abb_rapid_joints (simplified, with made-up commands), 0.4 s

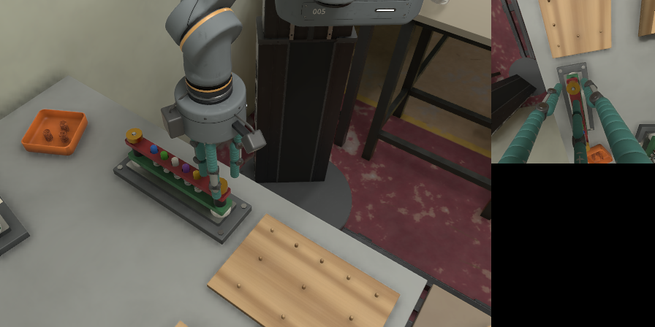R joints 6 34 34 119 -7 31 46, 464 -226 128, 0 1 -100, 100 -9 0, 47. Torso joints 841. Base. Camera 940 -192 737, -64 2 -77, 3 100 0
MoveAbsJ [6.4,33.9,34.2,119.5,-7.0,30.8,46.5], v10, fine, tool0;
g_MoveTo 47.1;
Set_torso [841.3];
Set_base [0.0,0.0,0.0];

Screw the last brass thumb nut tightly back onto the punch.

MoveAbsJ [6.0,34.4,37.3,119.6,-5.9,27.0,47.2], v50, fine, tool0;
Set_base [0.1,0.1,0.0];
